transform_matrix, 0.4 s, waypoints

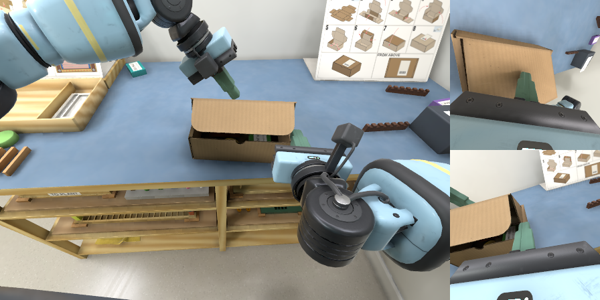R 503 -117 983, 97 -2 -24, -2 -100 0, 0. L 605 19 1014, 1 -57 -82, 1 -82 57, 0. Base. Camera 205 7 1267, 66 5 -75, 8 -100 0
right matrix: 0.241 -0.020 0.970 0.503 -0.006 -1.000 -0.020 -0.117 0.970 -0.001 -0.241 0.983; gripper: 0.000
left matrix: 1.000 0.013 0.014 0.605 0.019 -0.819 -0.574 0.019 0.004 0.574 -0.819 1.014; gripper: 0.000
base: 0.000 0.000 0.000

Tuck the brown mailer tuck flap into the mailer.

right matrix: 0.590 0.055 0.806 0.513 -0.010 -0.997 0.076 -0.139 0.808 -0.053 -0.587 1.014
left matrix: 1.000 0.014 0.015 0.605 0.020 -0.821 -0.571 0.019 0.004 0.571 -0.821 1.013
